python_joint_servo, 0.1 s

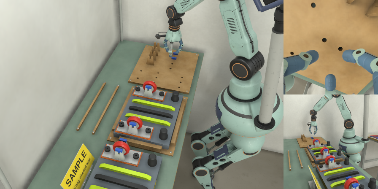R joints 41 14 116 10 44 54, 302 -274 105, 0 1 -100, -21 -98 -1, 43, tips 0 -30 146, 25 14 147, -26 14 146. Torso joints 234. Base. Camera 384 1141 1074, 5 -73 -68, -100 -7 1
arm.servo_j([0.721, 0.237, 2.019, 0.166, 0.770, 0.948])
arm.gripper.move(0.043)
arm.move_thumb(0.000, -0.030, 0.146)
arm.move_index(0.025, 0.014, 0.147)
arm.move_middle(-0.026, 0.014, 0.146)
torso.move(0.234)
base.move(0.000, 0.000, 0.000)

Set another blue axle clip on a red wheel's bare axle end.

arm.servo_j([0.814, 0.343, 1.956, 0.178, 0.743, 0.843])
arm.move_middle(-0.026, 0.014, 0.147)
